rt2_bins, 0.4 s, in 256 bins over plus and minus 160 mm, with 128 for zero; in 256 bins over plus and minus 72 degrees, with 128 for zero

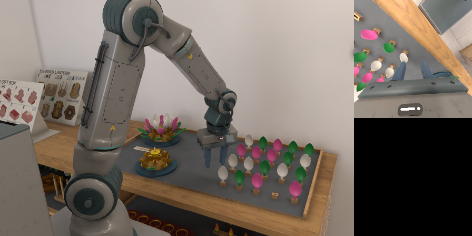R 435 -129 107, 15 16 -98, -75 66 -1, 39. Base. Camera -364 -496 568, 80 50 -33, 51 -86 -5

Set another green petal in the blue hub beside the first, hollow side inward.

0 138 84 125 135 122 64 164 128 128 128
